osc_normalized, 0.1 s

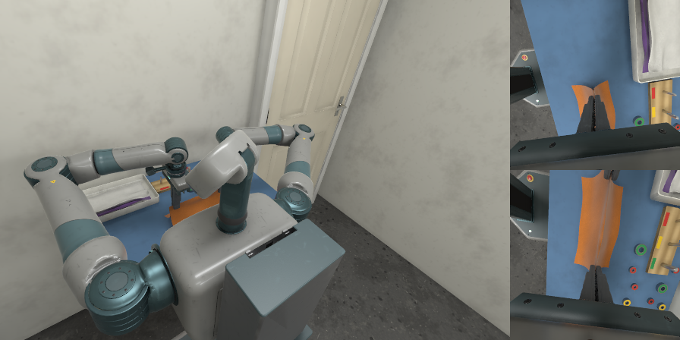R 448 -243 896, 8 0 -100, 100 1 8, 2. L 448 -42 896, 8 0 -100, 100 1 8, 3. Base. Camera -258 259 1620, 59 -57 -57, -62 -77 14

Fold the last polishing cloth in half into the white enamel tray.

[0.019, 0.011, 0.062, 0.007, -0.035, 0.001, 1.00, 0.017, 0.013, 0.056, 0.006, -0.036, 0.002, 0.90, 0.000, 0.000, 0.000]
